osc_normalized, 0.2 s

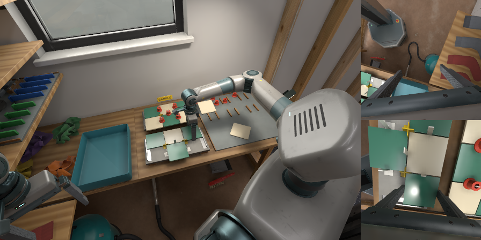R 580 -163 49, -1 -1 -100, 88 -48 -1, 107. L 435 479 315, 0 0 -100, 0 100 0, 128. Base. Camera 88 289 817, 56 -43 -70, -65 -75 -6

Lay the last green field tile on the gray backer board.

[0.002, 0.002, -0.008, 0.000, 0.000, 0.000, -0.52, 0.000, 0.000, 0.000, 0.000, 0.000, 0.000, -1.00, 0.000, 0.000, 0.000]
